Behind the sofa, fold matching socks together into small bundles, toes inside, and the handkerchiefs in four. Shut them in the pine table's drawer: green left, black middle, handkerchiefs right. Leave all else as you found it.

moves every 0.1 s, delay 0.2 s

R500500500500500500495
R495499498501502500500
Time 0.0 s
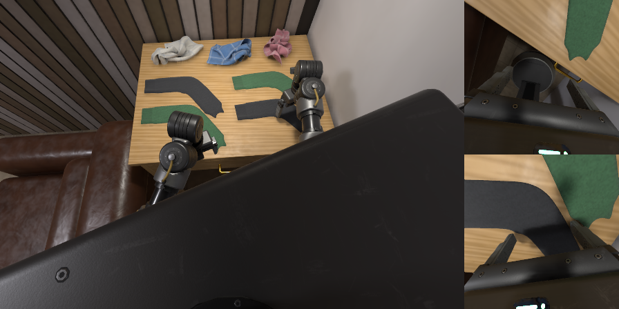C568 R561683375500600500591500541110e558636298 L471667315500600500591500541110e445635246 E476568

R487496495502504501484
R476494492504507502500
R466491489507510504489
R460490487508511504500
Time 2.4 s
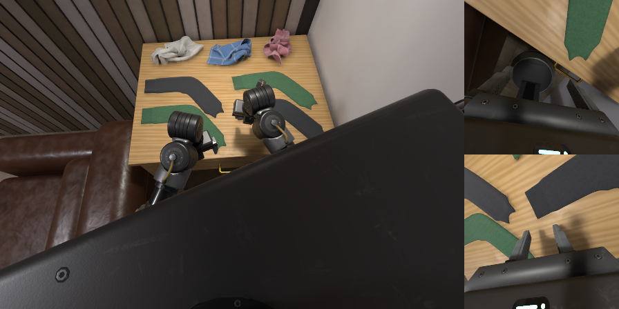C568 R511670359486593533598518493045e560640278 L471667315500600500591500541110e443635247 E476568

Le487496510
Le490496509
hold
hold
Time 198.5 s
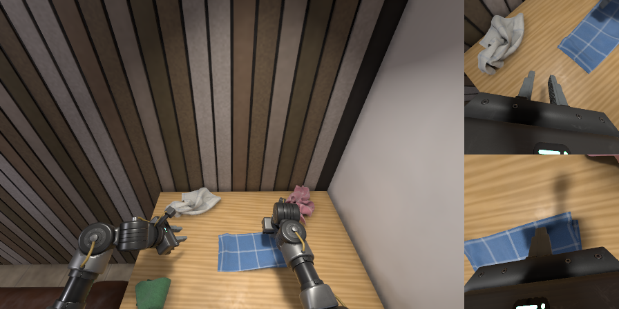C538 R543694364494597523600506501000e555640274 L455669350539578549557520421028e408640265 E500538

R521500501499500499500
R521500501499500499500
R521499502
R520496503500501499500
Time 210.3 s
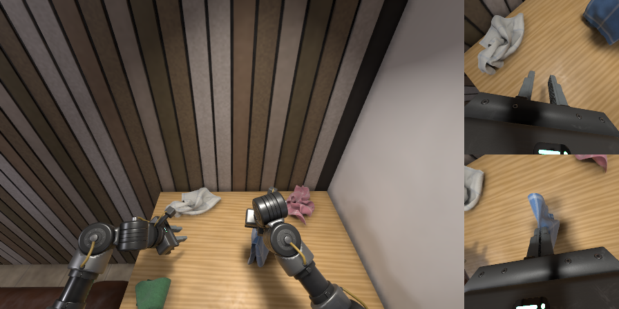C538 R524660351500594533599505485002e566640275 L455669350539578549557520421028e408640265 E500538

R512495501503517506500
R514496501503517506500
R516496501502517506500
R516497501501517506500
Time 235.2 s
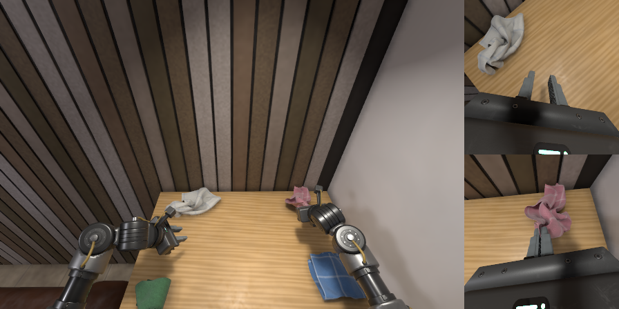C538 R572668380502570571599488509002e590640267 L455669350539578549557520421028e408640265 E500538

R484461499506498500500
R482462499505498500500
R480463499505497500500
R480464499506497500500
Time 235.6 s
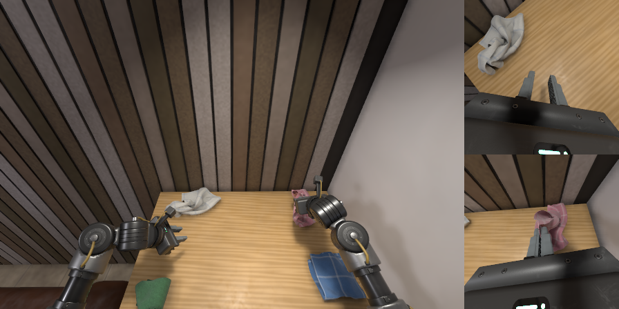C538 R566652380500565576599488511002e589640268 L455669350539578549557520421028e408641265 E500538

R483471498505497501500
R487479498504497501500
R492489499
hold
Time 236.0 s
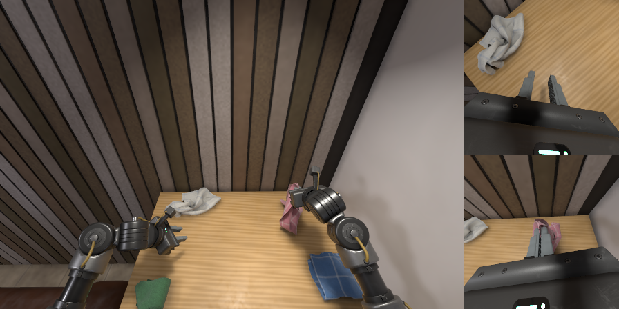C538 R559640379496559580598488514002e586640270 L455669350539578549557520421028e408641265 E500538

hold
hold
hold
hold
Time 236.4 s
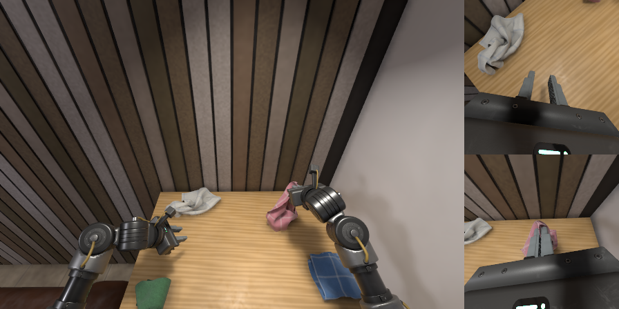C538 R558639379496559581598488514002e586640270 L455669350539578548557520421028e408640264 E500538

hold
hold
hold
hold
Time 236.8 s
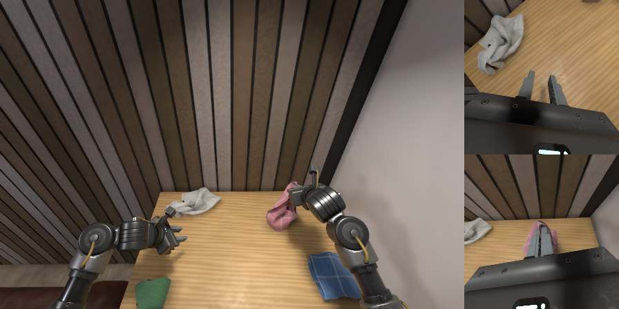C538 R558639379496559581598488514002e586640270 L455669350539578549557520421028e408641265 E500538

hold
hold
hold
hold
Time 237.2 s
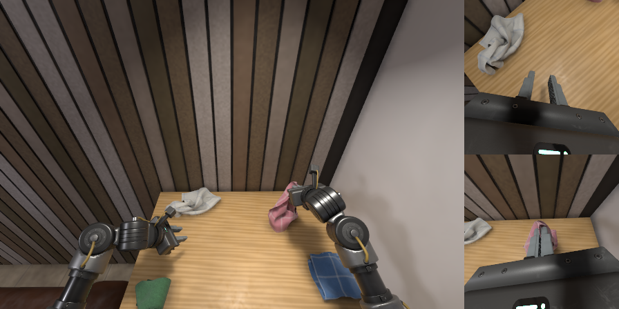C538 R558639379496559581598488514002e586640270 L455669350539578549557520421028e408641265 E500538

hold
hold
hold
hold
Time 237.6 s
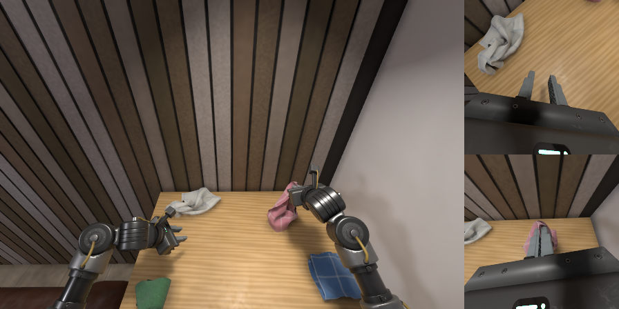C538 R558639379496559581598488514002e586640270 L455669350539578549557520421028e408641265 E500538

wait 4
R496493499502500500500
R491486499503499500500
R484478498505498501500
R479473498506497501500
R476470497507497501500
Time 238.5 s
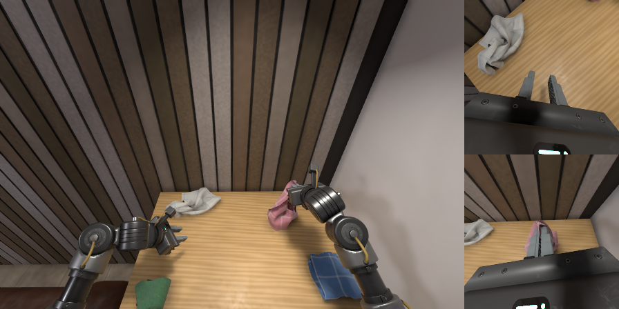C538 R556636379495556582598487515002e586640271 L455669350539578549557521421028e407641265 E500538

R475471497507497501500
R474473497506497502500
R474473497505496502500
R472475496503496502500
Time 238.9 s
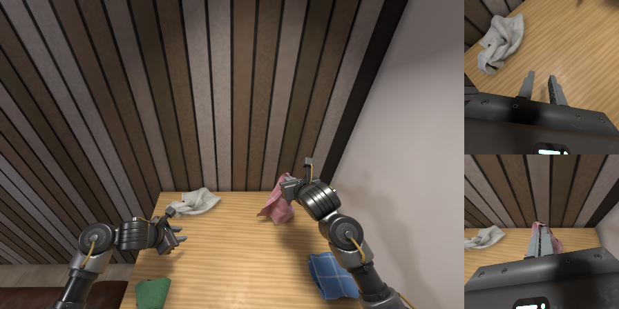C538 R546624378491548587598488518002e588637275 L455669350539578549557520421028e408641265 E500538

R470476495502496502500
R469477494502495502500
R469478494502495503500
R468480494502495503500
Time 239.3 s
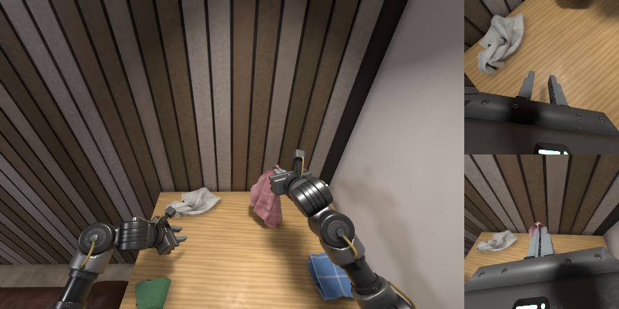C538 R535614376484544588597490522002e582636280 L455669350539578549557520421028e408641265 E500538

R468481494502495503500
R473485495501495503500
R480490496501496503500
R488495497
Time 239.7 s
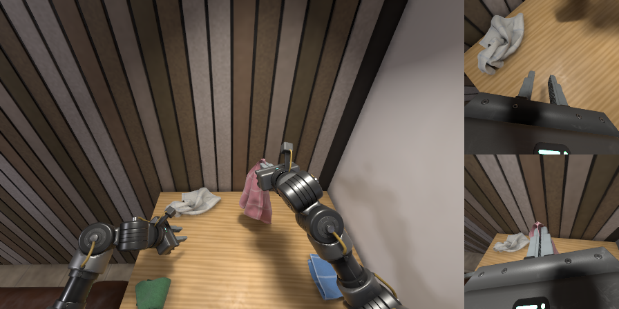C538 R522606374477541588596493529002e573635283 L455669350539578549557521421028e408641265 E500538

hold
hold
hold
hold
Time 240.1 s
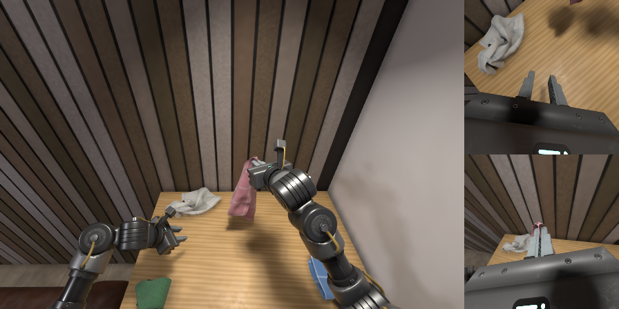C538 R518604373474540588595495531002e572635284 L455669350539578549557520421028e408641265 E500538

hold
hold
hold
hold
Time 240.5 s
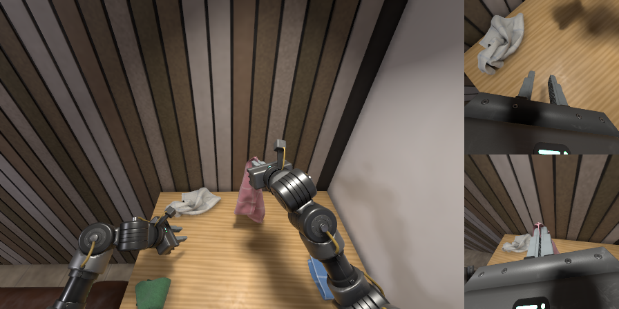C538 R518604373474540588595495531002e572635284 L456669350539578549557520421028e408641265 E500538

hold
hold
hold
hold
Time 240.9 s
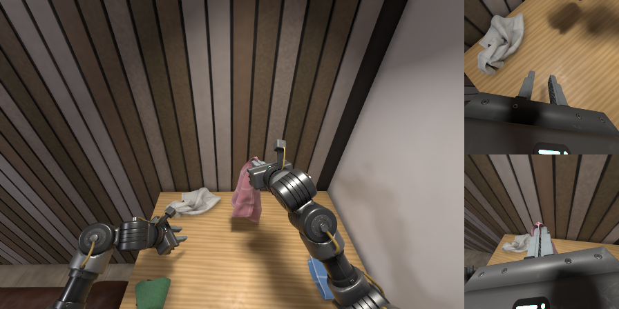C538 R518604373474540588595495531002e572635284 L455669350539578549557520421028e408641265 E500538

hold
hold
hold
hold
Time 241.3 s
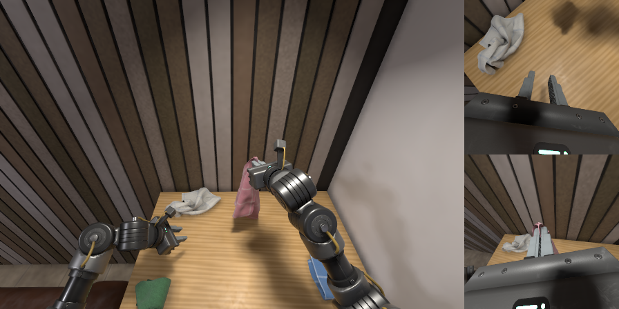C538 R518604373474540588595495531002e572635284 L455669350539578549557520421028e408641265 E500538

hold
hold
hold
hold
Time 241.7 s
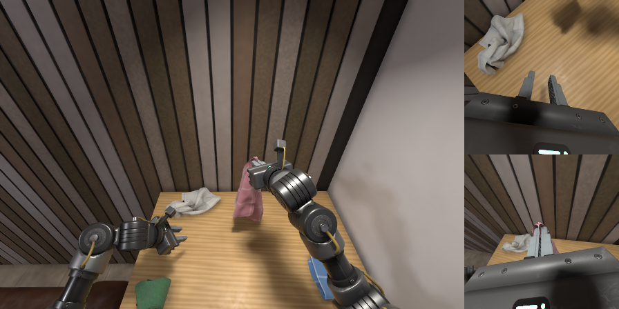C538 R518604373474540588595495531002e572635284 L455669350539578549557520421028e408641265 E500538

hold
hold
hold
hold
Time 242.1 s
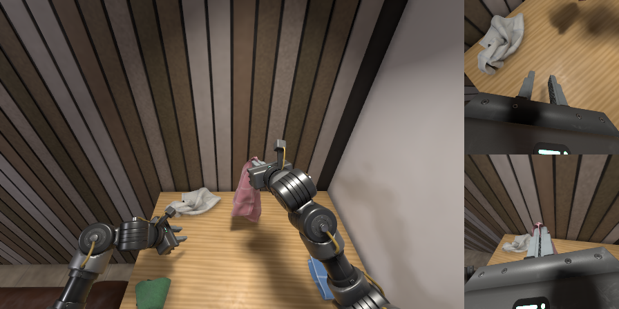C538 R518604373474540588595495531002e572635284 L455669350539578549557520421028e408641265 E500538

hold
hold
hold
hold
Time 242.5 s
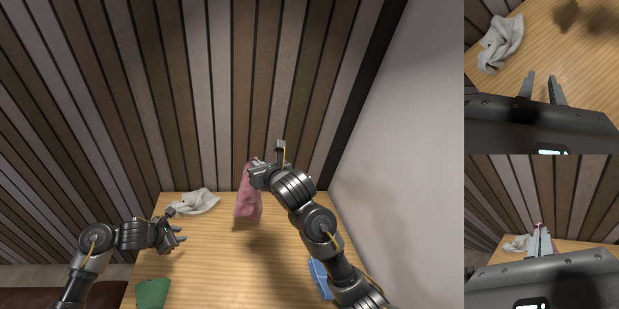C538 R518604373474540588595495531002e572635284 L455669350539578549557520421028e408641265 E500538

hold
hold
hold
hold
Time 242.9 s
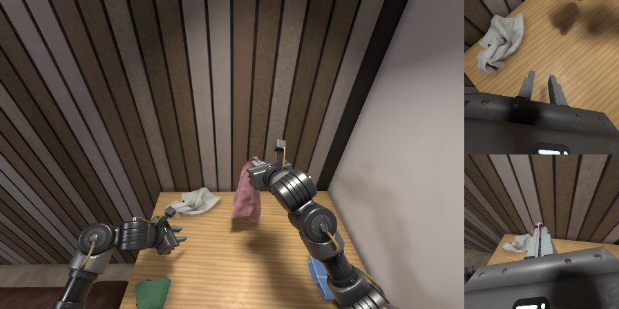C538 R518604373474540588595495531002e572635284 L455669350539578549557520421028e408641265 E500538

hold
hold
hold
hold
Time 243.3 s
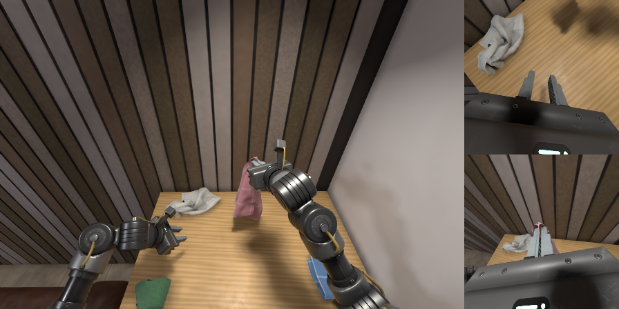C538 R518604373474540588595495531002e572635284 L455669350539578549557520421028e408641265 E500538

hold
hold
hold
hold
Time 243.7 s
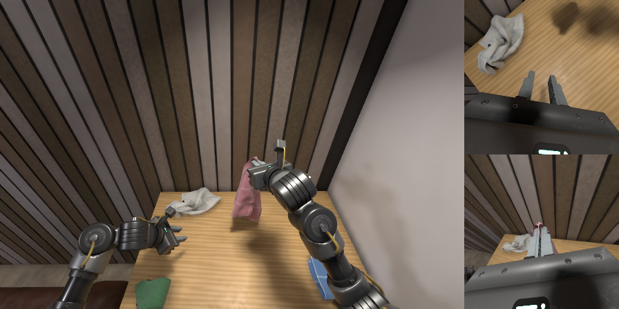C538 R518604373474540588595495531002e572635284 L455669350539578549557520421028e408641265 E500538

hold
hold
hold
hold
